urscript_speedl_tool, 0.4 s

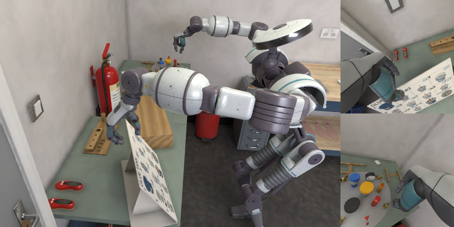R 86 737 1948, -4 100 2, -69 -4 72, 9, tips 21 37 153, 23 79 155, 9 54 93. L -147 670 833, 31 95 7, 92 -31 23, 50, tips 21 -23 153, 30 -93 155, 6 -93 154. Base. Camera 1006, 2 56 83, 100 -3 0

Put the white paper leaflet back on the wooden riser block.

speedl(in_tool([0.000, 0.000, 0.000, 0.00, 0.00, 0.00]), a=5) # right
rq_move(236) # right
set_thumb([0.000, 0.000, 0.000]) # right
set_index([0.000, 0.000, 0.000]) # right
set_middle([0.000, 0.000, 0.000]) # right
speedl(in_tool([0.011, -0.020, 0.025, 0.00, 0.00, 0.00]), a=5) # left
rq_move(147) # left
set_thumb([0.000, 0.000, 0.000]) # left
set_index([0.000, 0.000, 0.000]) # left
set_middle([0.000, 0.000, 0.000]) # left
set_base([0.000, 0.000, 0.000])
